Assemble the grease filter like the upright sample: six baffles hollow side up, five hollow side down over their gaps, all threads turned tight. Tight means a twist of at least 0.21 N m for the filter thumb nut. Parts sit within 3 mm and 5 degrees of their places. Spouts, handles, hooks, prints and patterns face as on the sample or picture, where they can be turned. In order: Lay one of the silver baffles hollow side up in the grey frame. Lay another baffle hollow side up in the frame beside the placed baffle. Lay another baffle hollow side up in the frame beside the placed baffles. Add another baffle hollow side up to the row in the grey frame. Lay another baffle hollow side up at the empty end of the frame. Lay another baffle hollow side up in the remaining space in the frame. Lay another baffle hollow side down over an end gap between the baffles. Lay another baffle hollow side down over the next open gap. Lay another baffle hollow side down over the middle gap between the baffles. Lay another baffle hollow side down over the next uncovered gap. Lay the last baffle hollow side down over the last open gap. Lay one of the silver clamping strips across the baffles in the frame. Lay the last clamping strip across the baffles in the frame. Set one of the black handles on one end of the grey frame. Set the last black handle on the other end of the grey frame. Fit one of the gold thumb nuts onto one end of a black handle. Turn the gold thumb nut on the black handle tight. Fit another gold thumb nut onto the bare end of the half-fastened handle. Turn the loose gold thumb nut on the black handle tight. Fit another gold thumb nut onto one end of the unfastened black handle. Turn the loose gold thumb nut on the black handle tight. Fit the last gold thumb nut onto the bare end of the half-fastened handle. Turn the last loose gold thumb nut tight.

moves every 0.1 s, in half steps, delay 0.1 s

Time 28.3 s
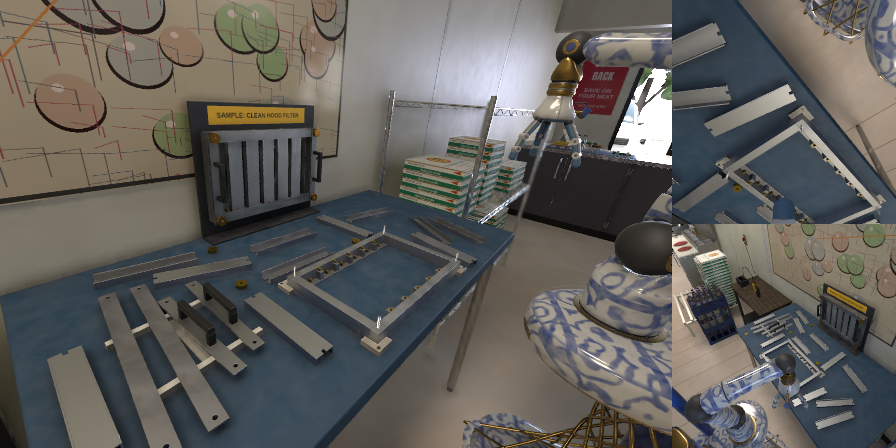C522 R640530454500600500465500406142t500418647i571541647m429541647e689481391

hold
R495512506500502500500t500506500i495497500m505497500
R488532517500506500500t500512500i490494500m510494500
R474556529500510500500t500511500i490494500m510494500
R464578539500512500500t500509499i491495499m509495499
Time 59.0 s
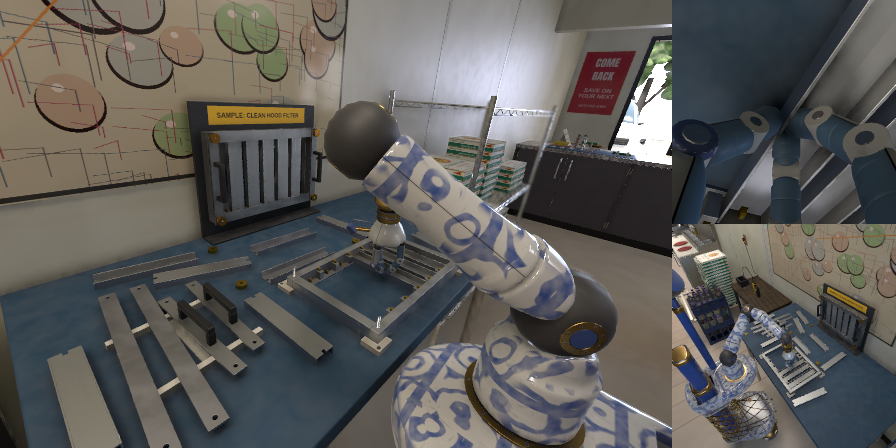C522 R540606422505600506568492573002t500489647i507505647m494505647e509514347

R500494500t500499499i501501499m498501499
R500488500t500498499i502501499m498501499
R502480501t500495500i504502500m495502500
R498472503500498500500t500497500i503501500m496501500
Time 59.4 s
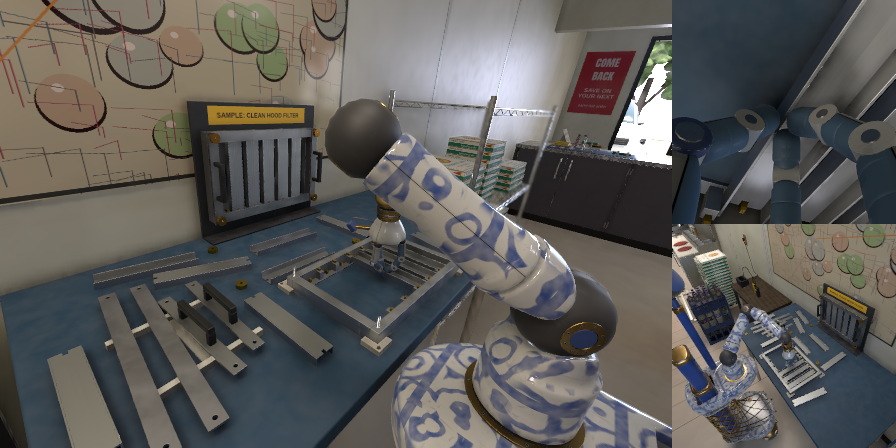C522 R540603422505600506568492573008t500487646i509507646m491507646e510513347

R482468510500488500500t500495500i506502500m493503500
R459466519500474500500t500497500i505502500m495502500
R434462534501458498500e504496500
R412460546501444498500e502502511
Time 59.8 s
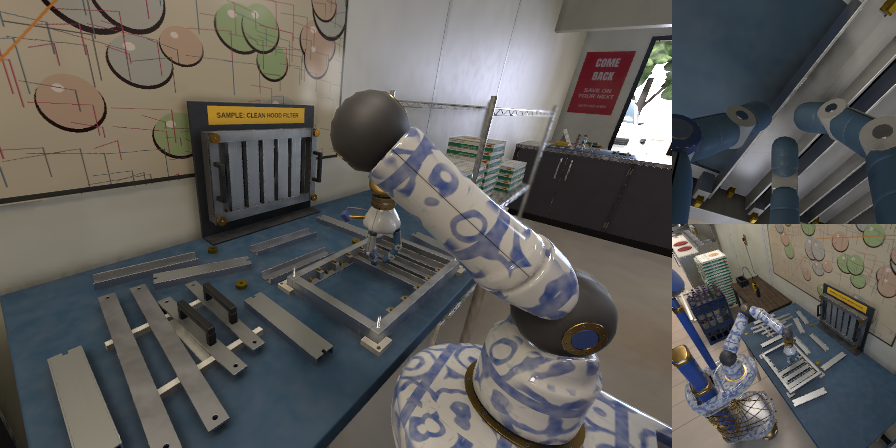C522 R532596427505600507553492584019t500482646i515509646m485509646e511511346

R396472555501432498500e503508525
R390486561502426501500e501514539
R387496563502424501500e500522549
R385502562502424501500e501530558
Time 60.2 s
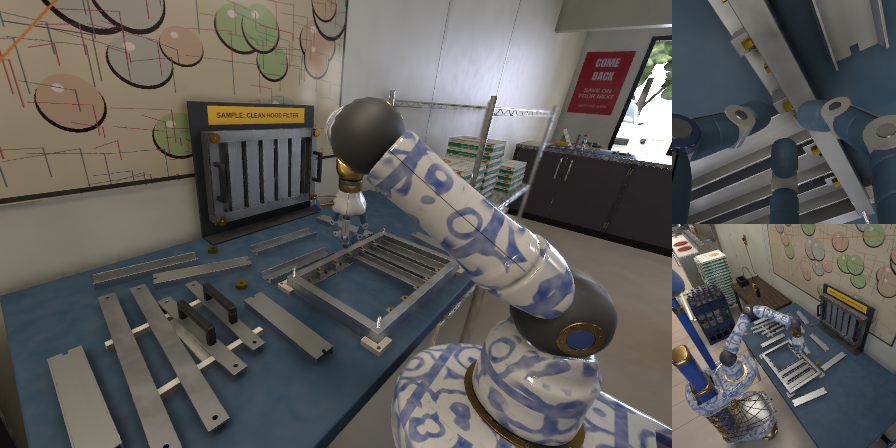C522 R509591440502600509503491600020t500482646i515509646m485509646e511515353

R386506560501426503500e504538564
R388508561502426504500e506548573
R394520559502430504500e507560578
R402532554502436504500e514572582
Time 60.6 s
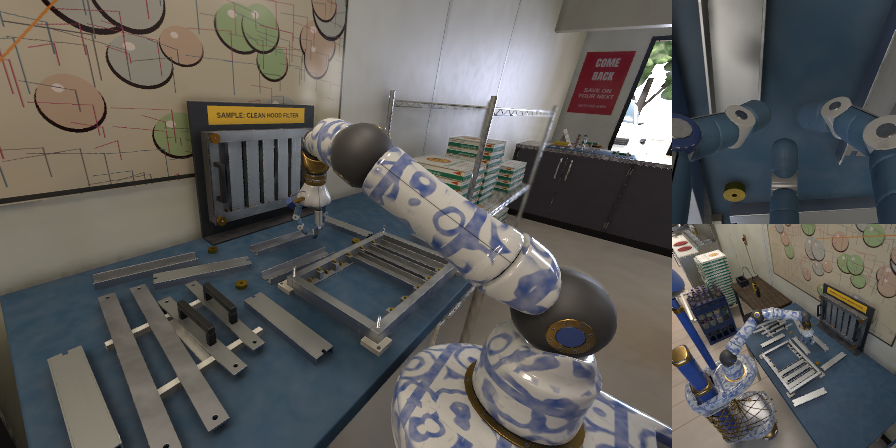C522 R485593453497599509452490587020t500482646i516509646m485509646e512526369

R427534541502450504500
R452528527502468504500
R474516514502484504500
hold
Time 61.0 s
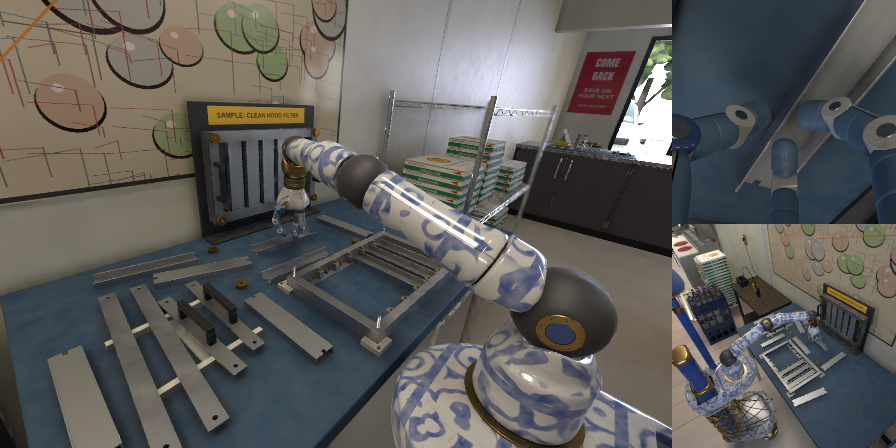C522 R474599459494599509431489572020t500482646i516509646m485509646e515537381

hold
R500500500
hold
hold
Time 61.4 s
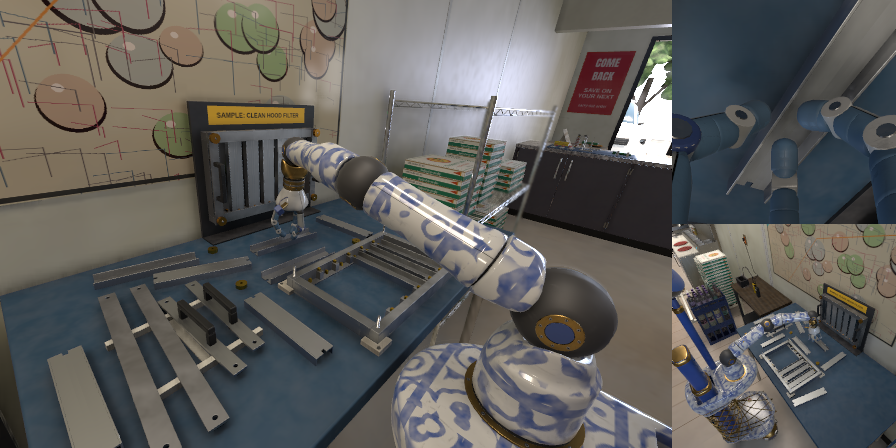C522 R474599459493599510431488571020t500482646i516509646m485509646e515537380

hold
R501500498
hold
hold
hold
